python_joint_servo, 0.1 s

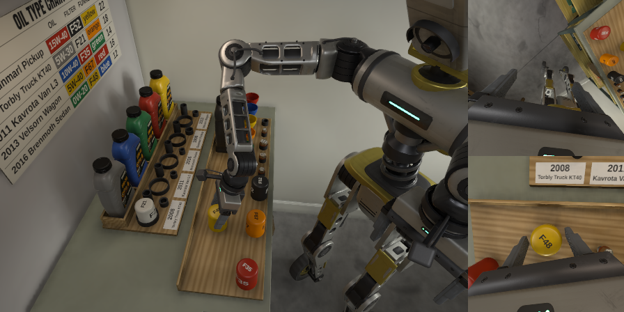R joints 90 38 -125 104 -123 59 103, 466 -205 67, 32 -13 -94, -37 -93 0, 73. L joints 107 59 -82 124 -70 103 -112, 333 216 354, 0 0 -100, 0 -100 0, 110. Torso joints 484. Base. Camera 690 278 812, -36 -62 -69, -86 50 0
right.servo_j([1.571, 0.664, -2.179, 1.810, -2.145, 1.023, 1.796])
right.gripper.move(0.073)
left.servo_j([1.869, 1.033, -1.434, 2.168, -1.216, 1.803, -1.954])
left.gripper.move(0.110)
torso.move(0.484)
base.move(0.000, 0.000, 0.000)

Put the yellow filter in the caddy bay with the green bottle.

right.servo_j([1.537, 0.653, -2.181, 1.784, -2.171, 1.006, 1.807])
